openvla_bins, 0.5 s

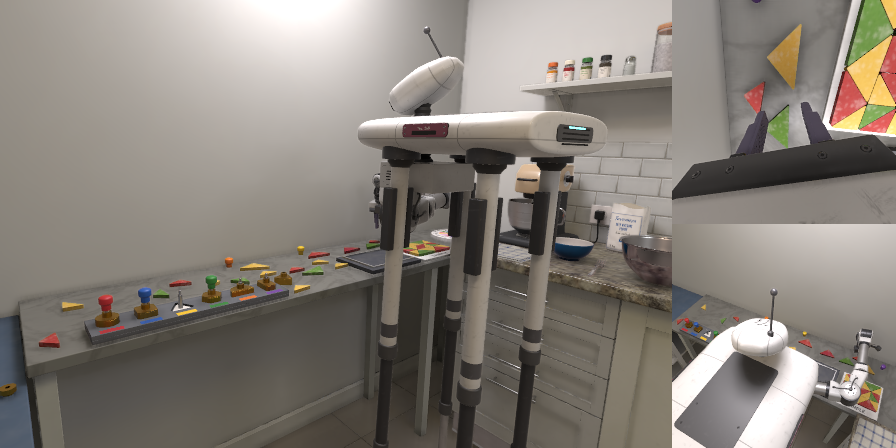R 218 12 1915, 6 95 32, 85 12 -52, 47. Base. Camera 1320, 2 -98 -19

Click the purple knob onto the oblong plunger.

173 123 205 141 85 114 109 128 128 128
